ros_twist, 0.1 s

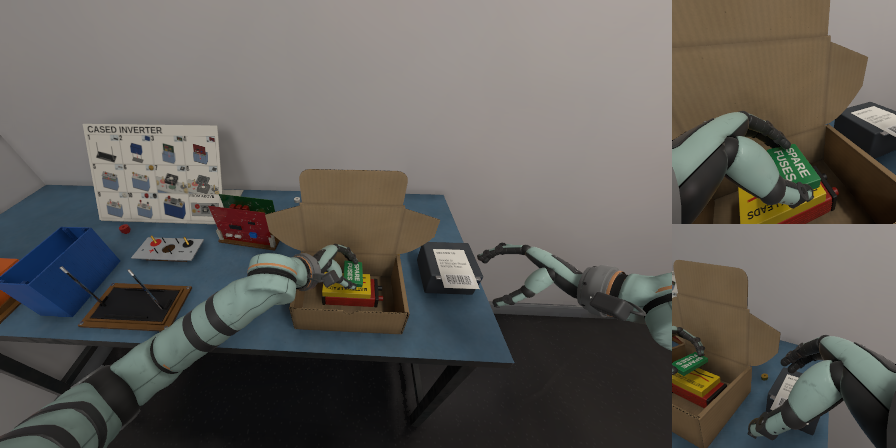R 425 -242 205, 14 64 -76, 99 -1 17, 68, tips 13 -1 105, 18 79 105, 3 80 106. L 491 -9 120, 7 -67 -74, -100 1 -9, 50, tips 13 -8 105, 17 -66 105, 3 -76 106. Base. Camera 150 3 569, 74 5 -67, 5 -100 -1

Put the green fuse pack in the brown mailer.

right_twist: {linear: {x: 0.000, y: 0.000, z: 0.000}, angular: {x: 0.00, y: 0.00, z: 0.00}}
right_gripper: {position: 0.069}
right_thumb: {thumb_x: 0.000, thumb_y: 0.000, thumb_z: 0.000}
right_index: {index_x: 0.000, index_y: 0.000, index_z: 0.000}
right_middle: {middle_x: 0.000, middle_y: 0.000, middle_z: 0.000}
left_twist: {linear: {x: 0.051, y: 0.003, z: -0.068}, angular: {x: 0.00, y: 0.00, z: 0.00}}
left_gripper: {position: 0.035}
left_thumb: {thumb_x: 0.000, thumb_y: 0.000, thumb_z: 0.000}
left_index: {index_x: 0.000, index_y: 0.000, index_z: 0.000}
left_middle: {middle_x: 0.000, middle_y: 0.000, middle_z: 0.000}
cmd_vel: {linear: {x: 0.000, y: 0.000}, angular: {z: 0.00}}
